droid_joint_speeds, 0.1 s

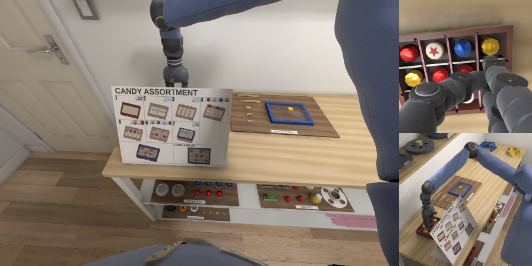R joints 115 2 -112 90 -69 25 93, 740 177 98, 0 1 -100, 8 100 1, 0, tips 0 14 173, 15 32 192, -15 32 192. Torso joints 520. Base. Camera 135 7 554, 66 8 -75, 11 -99 0

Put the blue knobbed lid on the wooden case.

[0.00, 0.00, 0.00, 0.00, 0.00, 0.00, 0.00, 0.14, 0.000, -0.408, -0.079, 0.000, 0.061, -0.026, 0.000, 0.065, -0.036, 0.000, 0.000, 0.000, 0.00]
